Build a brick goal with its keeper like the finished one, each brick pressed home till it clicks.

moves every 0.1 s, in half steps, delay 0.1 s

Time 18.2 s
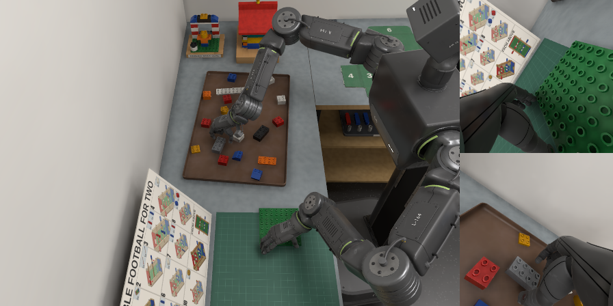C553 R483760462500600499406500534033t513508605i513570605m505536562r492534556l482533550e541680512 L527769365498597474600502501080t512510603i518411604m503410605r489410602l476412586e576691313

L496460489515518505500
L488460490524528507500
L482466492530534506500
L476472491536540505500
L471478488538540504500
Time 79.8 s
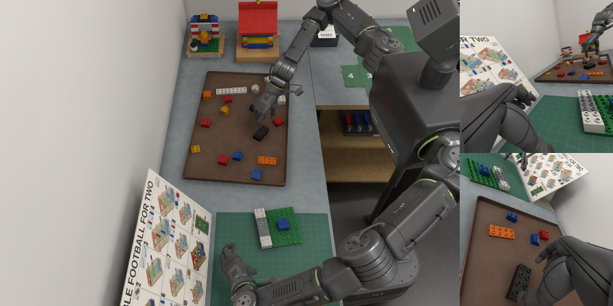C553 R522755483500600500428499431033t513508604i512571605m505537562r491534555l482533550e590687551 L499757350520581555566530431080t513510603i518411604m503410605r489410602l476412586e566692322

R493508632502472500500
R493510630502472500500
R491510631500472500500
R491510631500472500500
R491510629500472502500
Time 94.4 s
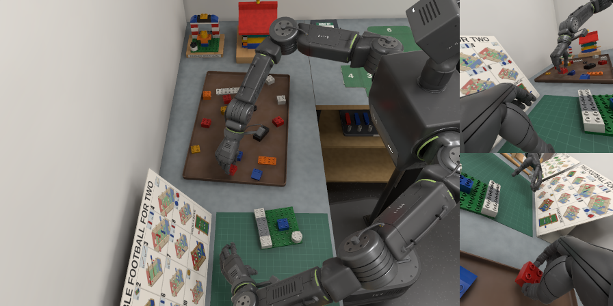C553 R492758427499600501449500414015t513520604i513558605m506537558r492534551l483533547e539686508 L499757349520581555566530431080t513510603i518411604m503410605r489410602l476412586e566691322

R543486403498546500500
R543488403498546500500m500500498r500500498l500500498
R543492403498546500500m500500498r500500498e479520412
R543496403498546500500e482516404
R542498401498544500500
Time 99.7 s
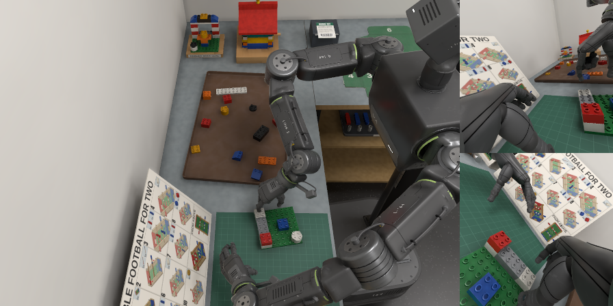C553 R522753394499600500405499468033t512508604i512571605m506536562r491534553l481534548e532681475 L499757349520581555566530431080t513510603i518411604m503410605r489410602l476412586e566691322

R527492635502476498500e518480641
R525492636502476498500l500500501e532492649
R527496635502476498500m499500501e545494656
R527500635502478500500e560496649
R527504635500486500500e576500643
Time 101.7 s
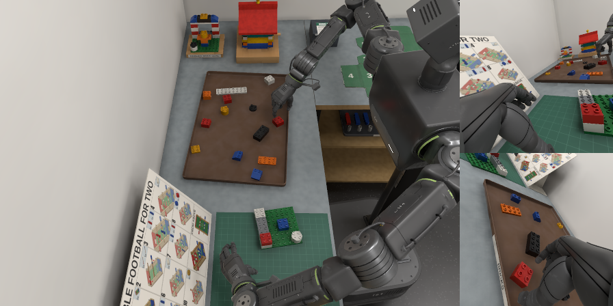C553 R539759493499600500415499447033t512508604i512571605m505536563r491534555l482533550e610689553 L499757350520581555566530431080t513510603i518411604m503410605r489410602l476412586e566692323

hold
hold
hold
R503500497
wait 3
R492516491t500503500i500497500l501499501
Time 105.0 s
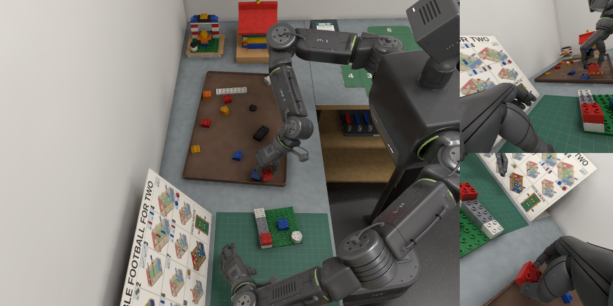C553 R520755418500600501403501476015t515519604i512557605m505537553r492534548l482534544e534684495 L499757349520581555566530431080t513510603i518411604m503410605r489410602l476412586e566691323

R475508385498514500500t502531488m500501499r500501499l500501499e496482364
R478510396498510500500e504510383
R484516424498506500500e506520421
R492522453
R497518478
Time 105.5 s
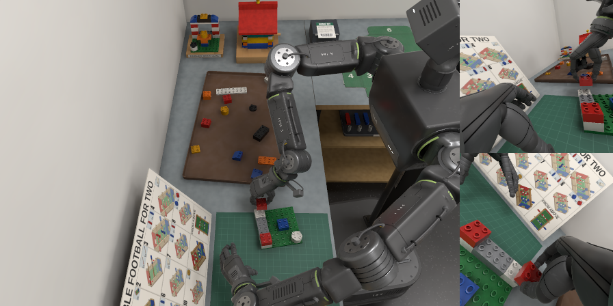C553 R514759393500600500401500486015t516520604i512557605m505538552r492535547l481535543e533682464 L499757349520581555566530431080t513510603i518411604m503410605r489410602l476412586e566691322

hold
R500502500t500531488r500501499
hold
hold
hold
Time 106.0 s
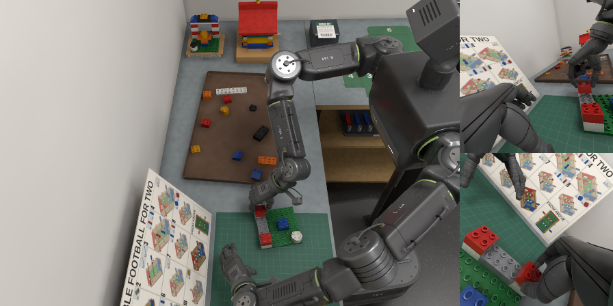C553 R514760390500600500401500486015t515520604i512557605m505538552r492536547l481535543e533683463 L499757349520581555566530431080t513510603i518411604m503410605r489410602l476412586e566691322

hold
R501498506
hold
hold
hold
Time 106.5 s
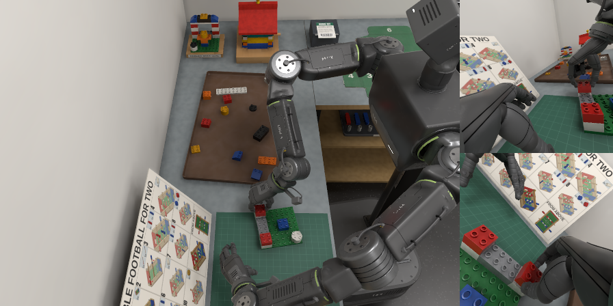C553 R513760391500600500401500486015t514520604i512557605m505538552r492536547l481535543e533683463 L499757349520581555566530431080t513510603i518411604m503410605r489410602l476412586e566691322

hold
R502500502504496501500
R502502502506490501500
R500504502t500530488
R500506502
R501506504
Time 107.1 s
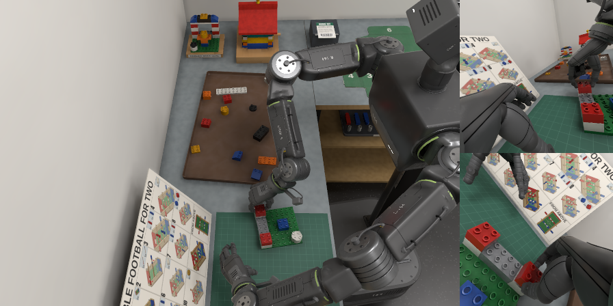C553 R513761391500600503402500481015t513520604i512557605m505538552r492536547l481535543e533683463 L499757349520581555566530431080t513510603i518411604m503410605r489410602l476412586e566691322

R502504502
hold
hold
R503510503
R502516502
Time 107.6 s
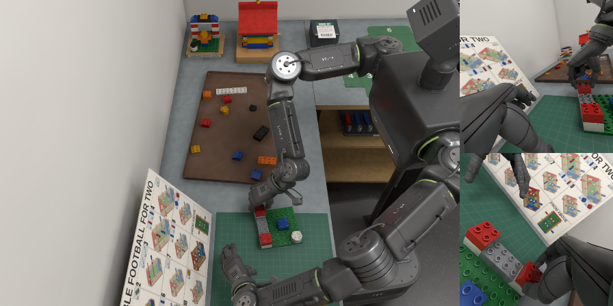C553 R513761391500600503402500481015t513520604i512557605m505538552r492536547l481535543e533683463 L499757349520581555566530431080t513510603i518411604m503410605r489410602l476412586e566691322

R503520503
R500522502
hold
Rt503530489
hold
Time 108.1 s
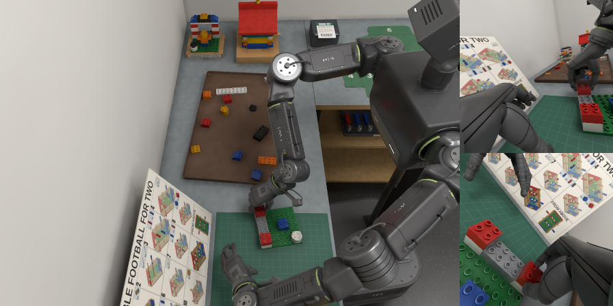C553 R513763391499600502402500481015t513520604i512557605m505538552r492536547l481535543e533685462 L500757349520581555566530431080t513510603i518411604m503410605r489410602l476412586e566692323

hold
R503508503t501516496i503484496
R503500503t499500500i500500501
R503498503t500499500i500501500
R503496503t500498500i500501500
R503490503i500501499
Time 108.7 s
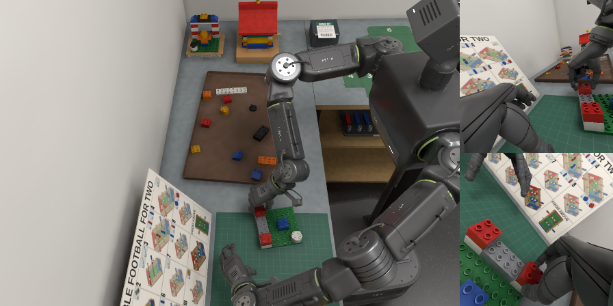C553 R513763391500600503402500481018t513518604i512559606m505538552r492536547l481535543e533684463 L499757349520581555566530431080t513510603i518411604m503410605r489410602l476412586e566692323

R501480506t500498500i500502500
R495464524500508500500t499492500i500508500m500499504r500499503l501498502
R486454548500518500500t499490500i500512500m500498506l500499502e497466533
R474460579500530500500t500493500i501508500m500499507r500498506l500498505e496464550
R467472603500540500500m500500505r500499503l500500503e497470564
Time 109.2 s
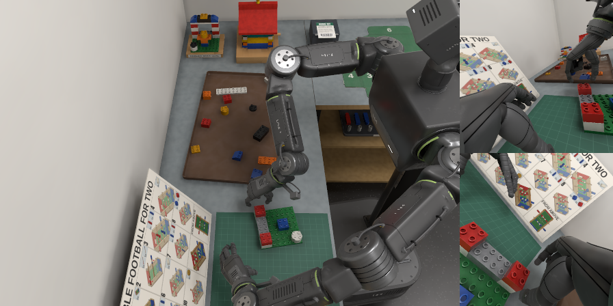C553 R512757396500600503401500488030t512509604i512569605m505536557r492535549l482534545e533681466 L499757349520581555566530431080t513510603i518411604m503410605r489410602l476412586e566691322

R461482617500544500500m500500504l500500502e501460563
R462488620500546500500m500500503r500500502l500500501e507444552
R460486621500546500500l500500501e509450553
R460488621500546500500e509470561
R461490623500546500500r500500502l501499502e510484567
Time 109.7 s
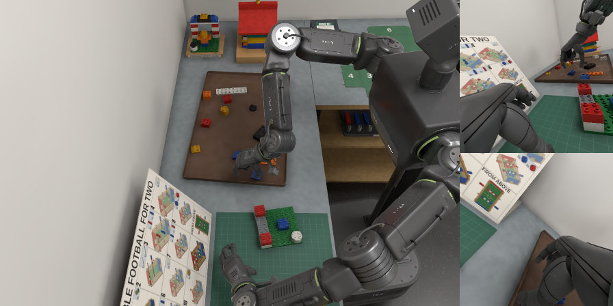C553 R502752424501600501403500525033t513508604i513570605m505536562r492534554l481534548e534670482 L499757349520581555566530431080t513510603i518411604m503410605r489410602l476412586e566691322

R461492623500546500500
R459492623500546500500l500500501
R460494621500546500500l500500501
R460496621500546502500e514506556
R462500620500546502500e515504552
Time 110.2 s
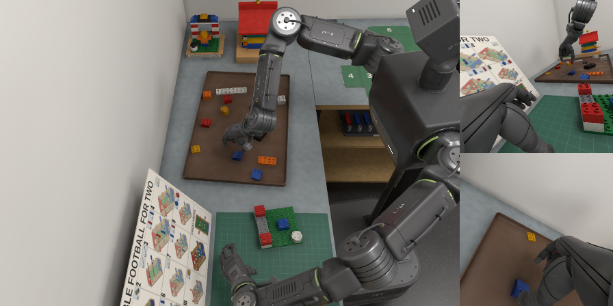C553 R493751451501600500418501557033t513508604i513570605m505536562r492534555l482533550e537669498 L499757349520581555566530431080t513510603i518411604m503410605r489410602l476412586e566691322

R462502620502544502500e516504548
R460504621500544500500e516512546
R460506621500546500500e512516536
R460508621500546502500
R462512620502546502500
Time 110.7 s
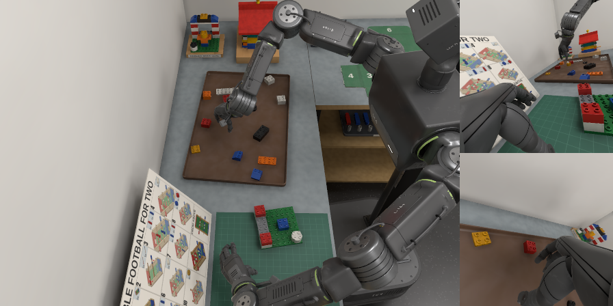C553 R483752477501600500442501582033t513508604i513570605m505536562r492534555l482533550e540671509 L499757349520581555566530431080t513510603i518411604m503410605r489410602l476412586e566691322

R462514620502544502500
R462514619500544502500e500528510
R462514619500544502500e497530503
R462514619500546502500e492534493
R463516616500544502500e487544486
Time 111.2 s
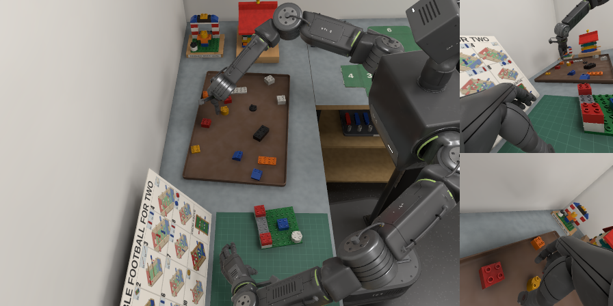C553 R475755501501600499470501596033t513508604i513570605m505536562r492534555l482533550e542676512 L499757349520581555566530431080t513510603i518411604m503410605r489410602l476412586e566691322

R464514610502542502500
R466512601502536502500
R474510581502524502500
R482508561
R491504533
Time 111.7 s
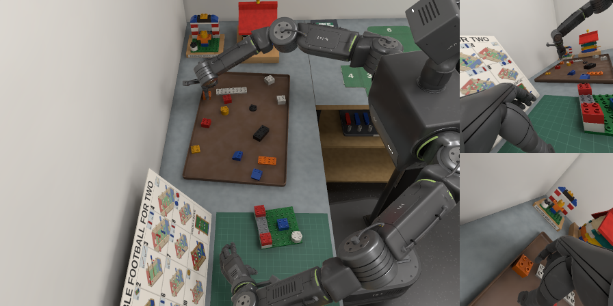C553 R467759524501600500498500600033t513508604i513570605m505536562r492534555l482533550e539686509 L499757349520581555566530431080t513510603i518411604m503410605r489410602l476412586e566691322

hold
hold
hold
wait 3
R503498497
hold
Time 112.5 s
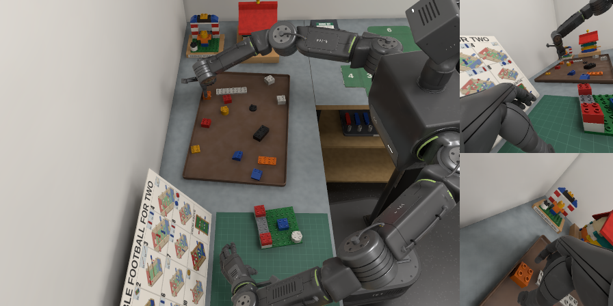C553 R466759527500600500498500600033t513508604i513570605m505536562r492534555l482533550e539688507 L499757349520581555566530431080t513510603i518411604m503410605r489410602l476412586e566691322

R503496497
hold
R504498499
hold
R504500501t500503500i500498500
R502514512t500506500i500495500
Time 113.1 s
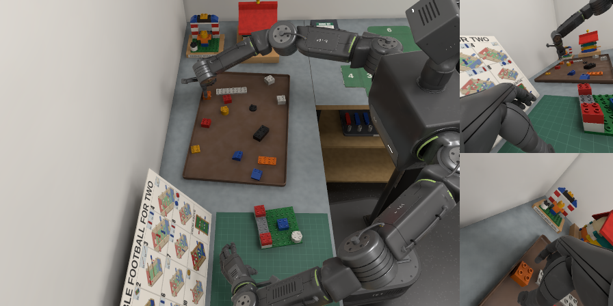C553 R466759526500600500498500600033t513508604i513570605m505536562r492534555l482533550e539688507 L499757349520581555566530431080t513510603i518411604m503410605r489410602l476412586e566691322

R501532522500502500500
R501544522t500505500i500495500
R501546514t500504500i500495500
R504530507t500504500i500495500
R504514501i500495500
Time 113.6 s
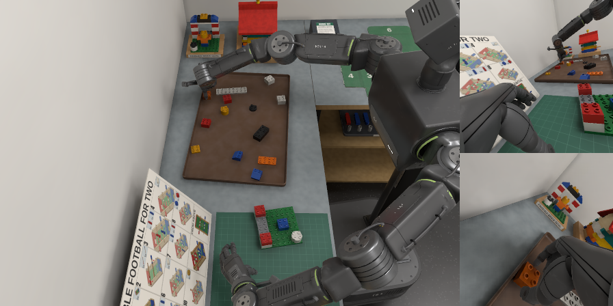C553 R466768530500600500498500600021t513516604i513562605m505536562r492534555l482533550e538696503 L499757349520581555566530431080t513510603i518411604m503410605r489410602l476412586e566691322

Rt500503500i500495500
R504494499t500503500i500495500
R504472499t500501500i499500500
R506444499t500510498i501490497m500500499l500500499
R514424479498492500500t502521494i503479493m500500497r500500498l501500498
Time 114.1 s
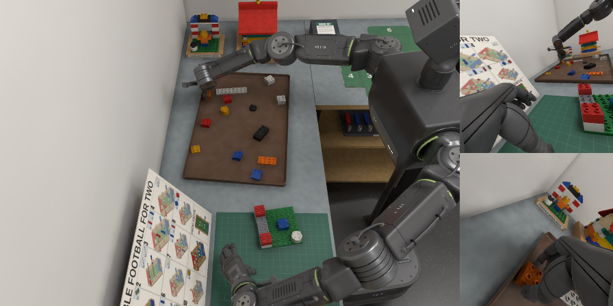C553 R466766530500600501499499600018t513517604i513559606m505536562r492534555l482533550e538695504 L499757349520581555566530431080t513510603i518411604m503410605r489410602l476412586e566691322

R527422453498482500500t503530489i505470487e522416555 Le495506505
R540440420500472500500i504472488m500500497r500500497l501500498
R550462397500464500500t503530489i505471487m500500497l501500498
R555480382500460500500r500500498
R556486378500460498500m500500497r500500498l500500498e510464510
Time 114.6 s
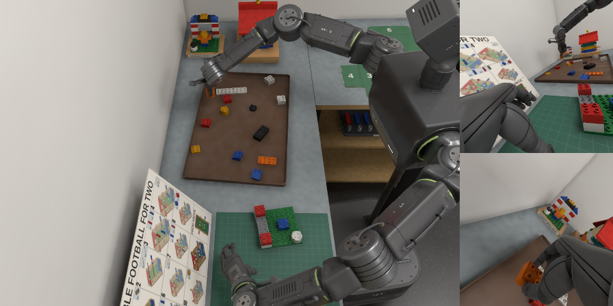C553 R473752513499600501478499597015t513519604i512557605m505537557r492534552l483533547e544677517 L499757349520581555566530431080t513510603i518411604m503410605r489410602l476412586e566692322

R555488376500460498500e504470499
R557488375500460498500m500500497r500500498l500500498e498474490
R557488375498458498500e494470481
R555488376498458498500i505471488r500500498l500501498e486464464
R555490376500458498500m500501499e483466457
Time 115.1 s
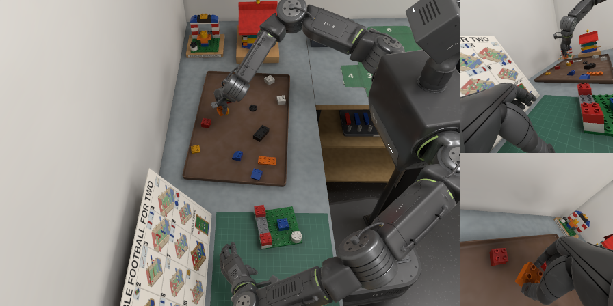C553 R484750489499600500452499587015t513519604i512557605m505537554r492534550l483533545e544672516 L499757349520581555566530431080t513510603i518411604m503410605r489410602l476412586e566691323

R557494375500460498500e479476451
R557496375500460498500m500501499r499501499l500501499e478468437
R557498375500458498500e477470429
R556498378500458498500e478476427
R556502378500458498500e478490427
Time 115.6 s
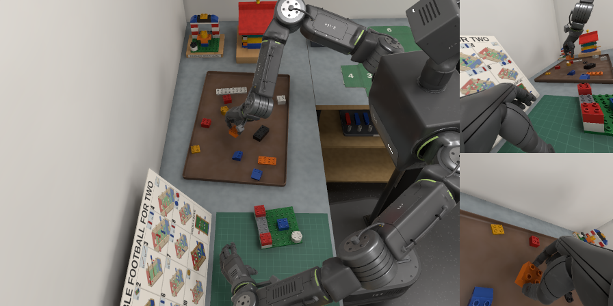C553 R497749458499600501425499566015t512519604i515557605m505538553r491534548l482534543e539663501 L499757349520581555566530431080t513510603i518411604m503410605r489410602l476412586e566691322

R556504378498460498500r500501499l500501500e481488418
R556508378498460498500e484482405
R556508378498460500500e487488402
R556510380500460500500e490500404
R556512380500458500500e491512412
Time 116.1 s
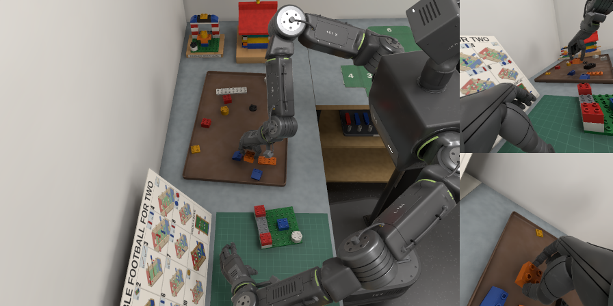C553 R508750434499600501409499542015t512519604i515557605m505538553r492535547l482535543e536660485 L499757349520581555566530431080t513510603i518411604m503410605r489410602l476412586e566691322

R554514380500458498500e494516415
R554516380498458498500e498520415
R554516380498460500500e499530420
R554516380498460500500e501540426
R555516382498460500500t505530489r500501500e499558437
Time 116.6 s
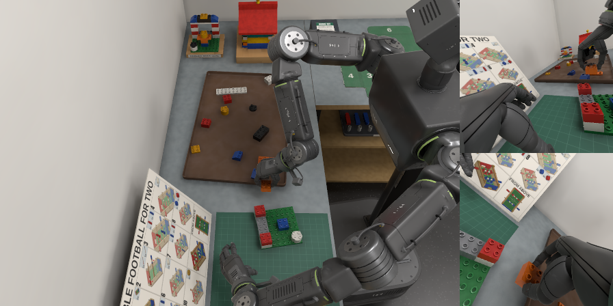C553 R520754406500600501401499512015t512519604i515557605m505538553r492535547l482535543e536664465 L499757349520581555566530431080t513510603i518411604m503410605r489410602l476412586e566691322

R552516387498462498500e497576449
R547518396498466500500e498592460
R534522421498476500500e500592469
R522526450e502580481 Le497504505
R511520477e501554494
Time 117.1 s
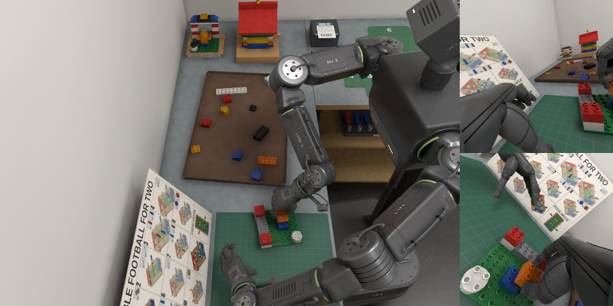C553 R530758383500600501401500487015t513519604i515557605m505538553r492536547l482535543e536680453 L499757349520581555566530431080t513510603i518411604m503410605r489410602l476412586e566691322

hold
R502502500
hold
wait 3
R499500506
hold
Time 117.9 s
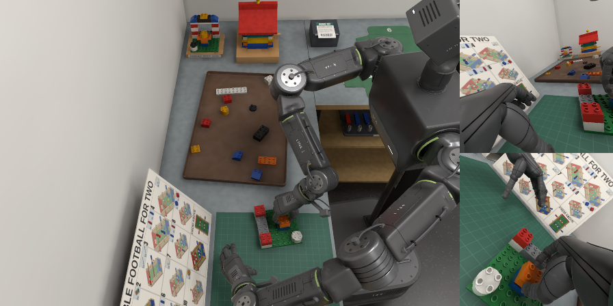C553 R531760381500600500401500486015t513519604i515557605m505538553r492536547l482535543e536686452 L499757349520581555566530431080t513510603i518411604m503410605r489410602l476412586e566691322

hold
hold
Rt505530488
hold
hold
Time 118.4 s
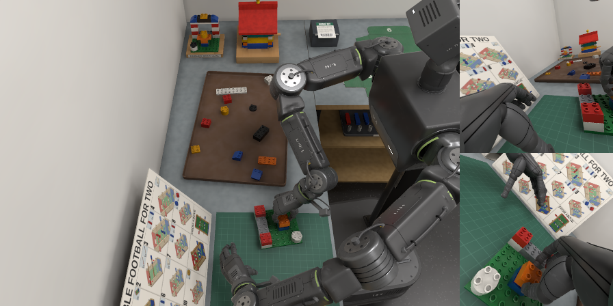C553 R531761382500600500401500486015t515519604i515557605m505538553r492536547l482535543e536686452 L499757349520581555566530431080t513510603i518411604m503410605r489410602l476412586e566691322

R500500502502504500500
R500500502504506501500
R502504502
R502506502
hold
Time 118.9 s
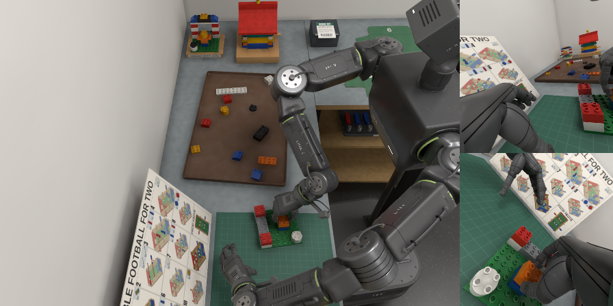C553 R531761382499600502401500489015t516520604i514557605m505538553r492536547l482535543e536687451 L499757349520581555566530431080t513510603i518411604m503410605r489410602l476412586e566691322

R500504502
Rt502529489
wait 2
R501502504500496500500
R503502505500492500500
Re498510509
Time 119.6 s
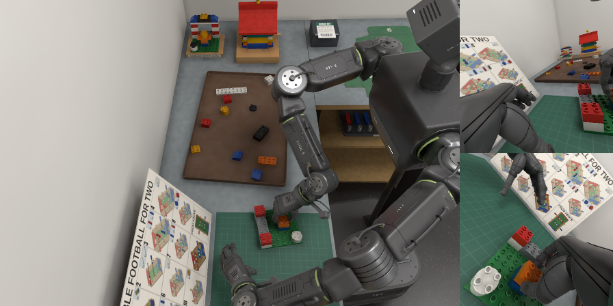C553 R531761382499600502401500487015t516520604i514557605m505538553r492536547l482535543e536687451 L500757349520581555566530431080t513510603i518411604m503410605r489410602l476412586e566692322

hold
R501502504500498500500
hold
hold
R502508502
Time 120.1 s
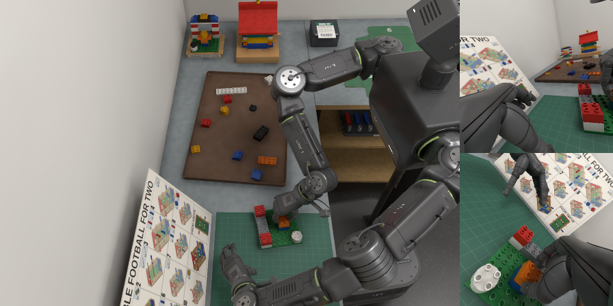C553 R531762382499600502401499485015t515520604i515557605m505538553r492536547l482535543e536688452 L499757349520581555566530431080t513510603i518411604m503410605r489410602l476412586e566691323

R502516502e500518502
R501520504e501528504
R501522504t501529489
hold
L500500502
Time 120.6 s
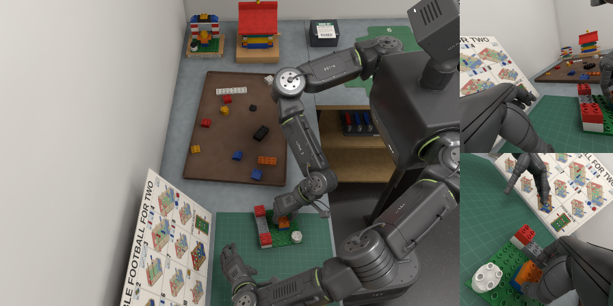C553 R531763382499600502401499485015t515520604i514558605m505538553r492536547l482535543e536691453 L500757349520581555566530431080t513510603i518411604m503410605r489410602l476412586e566691323

hold
hold
hold
R501508504t500515496i501484495
R501500504t500501500i500499500e500490498
R501498504t500499500i500501500
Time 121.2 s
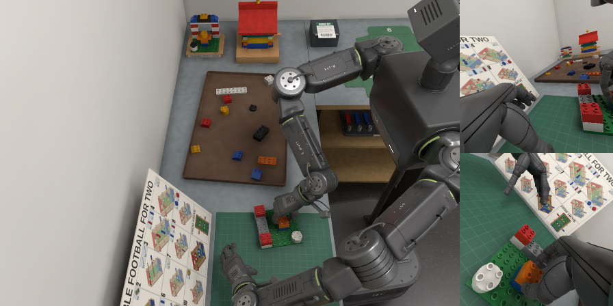C553 R531763382499600502401499485016t514519604i514558605m505538553r492536547l482535543e536691453 L500757349520581555566530431080t513510603i518411604m503410605r489410602l476412586e565692323

R501496504t500499500i501501500
R503490503t500499500i500502500
R504482507t500498500i500503500
R505466523500492500500t499492500i499509500m500499504r500498502l500498502e492462522
R506454548500484500500t499490500i499511500m500500505r500498503l500499502e489426543
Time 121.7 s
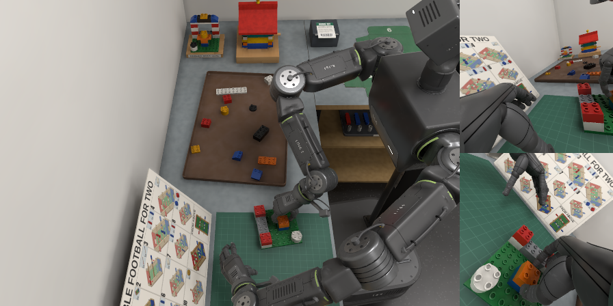C553 R531760383499600502401500484023t514515604i514563606m505537553r492536548l482535543e535687454 L499757349520581555566530431080t513510603i518411604m503410605r489410602l476412586e566691322

R507458580500474500500t499493500i499507500m500500505r500498506l500498505e487410572
R509472609500468500500t499497500i499503500m500500505l500500503e487426603
R510482625500464498500m500499504l500500502e492448626
R511488629500462498500m500499504r500500502l501500501e500462643
R511490630502460498500r500500502l500500501e513468647
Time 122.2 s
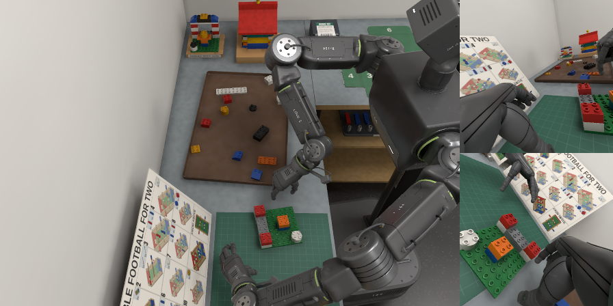C553 R532754405499600501408499461033t513508604i513570606m505536561r492534554l482534548e533672477 L499757349520581555566530431080t513510603i518411604m503410605r489410602l476412586e566691323

R511490630502460500500l500500501
R513490628502460498500l500500501e543498673
R513492628500460498500e566526686
R513494628500462498500e590542693
R511496630500462500500l501500501e617546684
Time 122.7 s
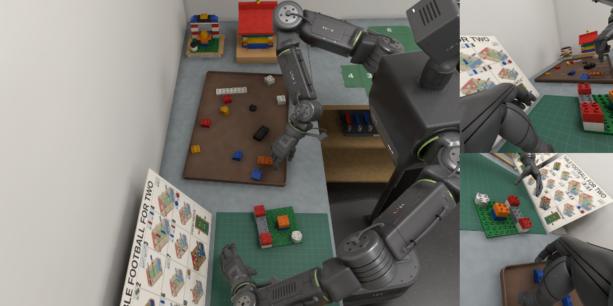C553 R534752430499600501422500437033t513508604i513570606m505536562r492534555l482533549e540671507 L499757349520581555566530431080t513510603i518411604m503410605r489410602l476412586e566692323

R511498629500462500500e634540660
R511500629502460500500e650540640
R513502626502460500500l500499501e654542610
R510504625500460500500e654548588
R510508625500462498500e644546561
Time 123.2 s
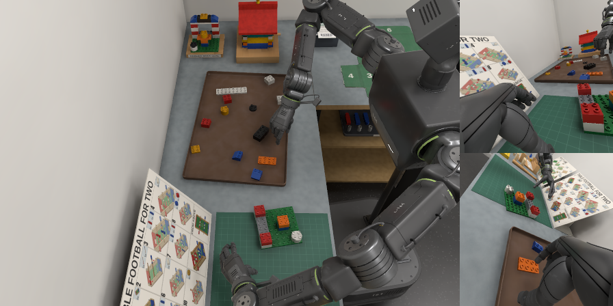C553 R537752462499600501447500415033t513508604i513570606m505536562r492534555l482533550e577683546 L499757349520581555566530431080t513510603i518411604m503410605r489410602l476412586e566692323

R511510627500462498500e625538541
R511512627500460498500e603528525
R510514625500460500500e581516515
R510514625500460500500e561512507
R512516624502460498500
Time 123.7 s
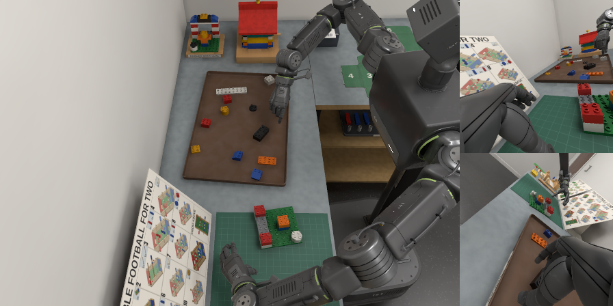C553 R538755490499600500474499403033t513508604i513570606m505536562r492534555l482532550e601689553 L499757350520581555566530431080t513510603i518411604m503410605r489410602l476412586e565692323

R513516626502460498500
R512516624502460498500
R511514618502462498500
R508512607502468498500
R506510585502478498500
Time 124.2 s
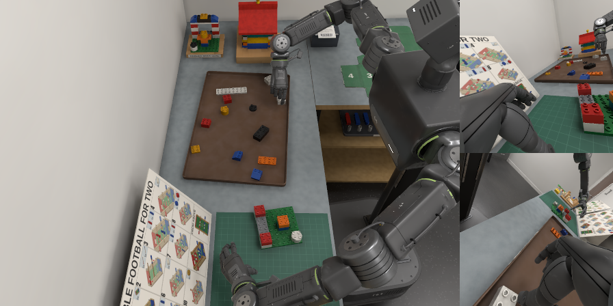C553 R540758516499600499502499400033t513508604i513570606m505536562r492534555l482532550e606690553 L499757350520581555566530431080t513510603i518411604m503410605r489410602l476412586e565692323

R505506560
R505504534
hold
hold
R500498500502500500500
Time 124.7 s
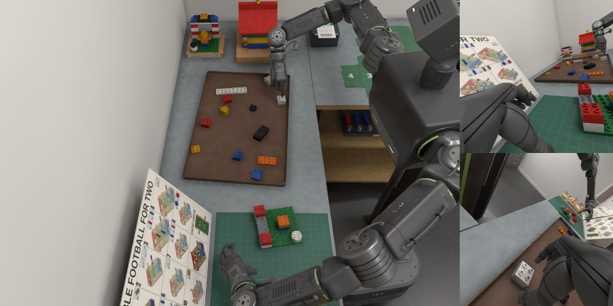C553 R541760524500600499507499400033t513508604i513570606m505536562r492534555l482532550e605690553 L499757350520581555566530431080t513510603i518411604m503410605r489410602l476412586e565692323

hold
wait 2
R503498497
R503498495
hold
hold
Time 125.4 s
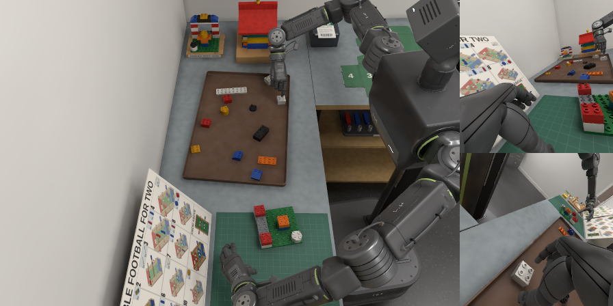C553 R541759524500600500507500400033t513508604i513570606m505536562r492534555l482532550e605690553 L499757350520581555566530431080t513510603i518411604m503410605r489410602l476412586e565692323

hold
R503516487t500504500i500498500
R505534476t500506500i500496500
R505544476i500496500
R503542485t500505500i500495500
